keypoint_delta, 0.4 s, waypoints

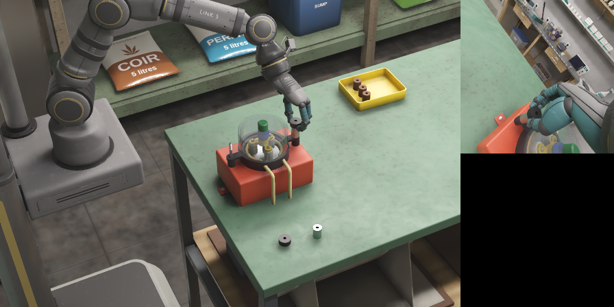R 95 1042 1316, 0 100 0, 59 0 -81, 16, tips 9 25 104, 20 52 105, 7 56 105. Base. Camera 1173, -3 65 76, 100 5 0

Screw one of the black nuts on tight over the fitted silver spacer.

R499500500513500490486500509t509525490i497487495m498485493 B500500500
